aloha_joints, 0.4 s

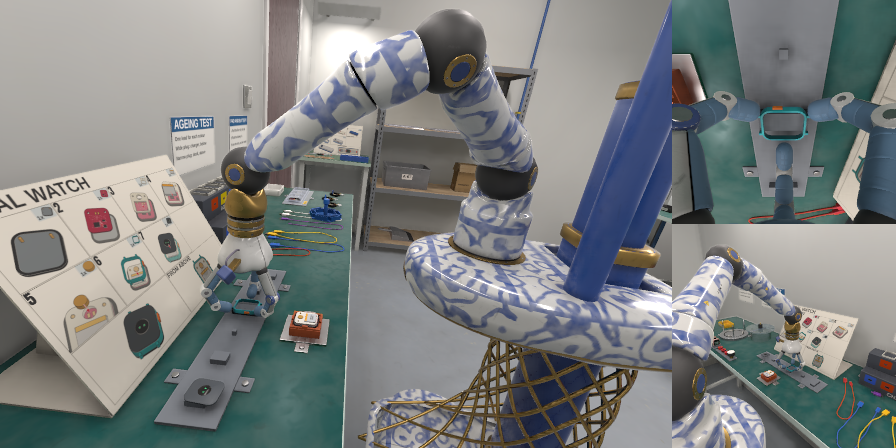R joints -55 55 -41 91 44 51 20, 517 236 819, 1 0 -100, 92 -39 1, 49, tips 0 -32 133, 28 16 133, -28 17 133. Torso joints 522. Camera 298 702 1170, 14 -93 -33, -98 -18 9
[-0.959, 0.957, -0.716, 1.595, 0.761, 0.883, 0.357, 0.34, 0.000, -0.032, 0.133, 0.028, 0.016, 0.133, -0.028, 0.017, 0.133, 0.522]

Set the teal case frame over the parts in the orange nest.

[-0.957, 0.957, -0.715, 1.597, 0.762, 0.881, 0.355, 0.28, 0.000, -0.027, 0.132, 0.024, 0.014, 0.132, -0.024, 0.014, 0.132, 0.522]
